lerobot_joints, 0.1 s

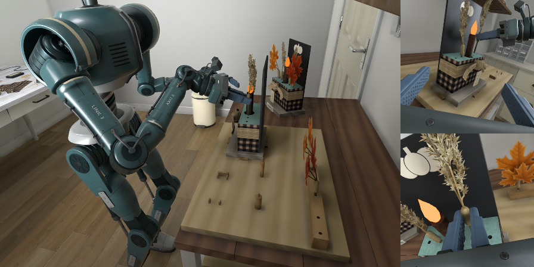R joints 40 17 -63 117 -11 -80 -114, 511 7 216, 90 20 -38, 16 -98 -14, 10. L joints -18 19 23 112 110 -68 101, 388 243 163, 58 -82 1, -82 -58 -1, 110. Torso joints 450. Base. Camera 594 -761 545, -27 82 -50, 96 27 -7
{"right_j1.pos": 40.4, "right_j2.pos": 17.2, "right_j3.pos": -62.7, "right_j4.pos": 117.1, "right_j5.pos": -11.1, "right_j6.pos": -79.6, "right_j7.pos": -113.9, "right_grip.pos": 9, "left_j1.pos": -17.6, "left_j2.pos": 19.0, "left_j3.pos": 23.0, "left_j4.pos": 111.9, "left_j5.pos": 110.3, "left_j6.pos": -68.0, "left_j7.pos": 101.2, "left_grip.pos": 100, "t1.pos": 450.2, "forward.pos": 0.0, "left.pos": 0.0, "turn_left.pos": 0.0}

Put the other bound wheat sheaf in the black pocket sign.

{"right_j1.pos": 39.3, "right_j2.pos": 17.3, "right_j3.pos": -63.9, "right_j4.pos": 116.5, "right_j5.pos": -14.0, "right_j6.pos": -78.4, "right_j7.pos": -112.4, "right_grip.pos": 7, "left_j1.pos": -17.6, "left_j2.pos": 19.0, "left_j3.pos": 23.0, "left_j4.pos": 111.9, "left_j5.pos": 110.3, "left_j6.pos": -68.0, "left_j7.pos": 101.2, "left_grip.pos": 100, "t1.pos": 450.2, "forward.pos": 0.0, "left.pos": -0.1, "turn_left.pos": 0.0}
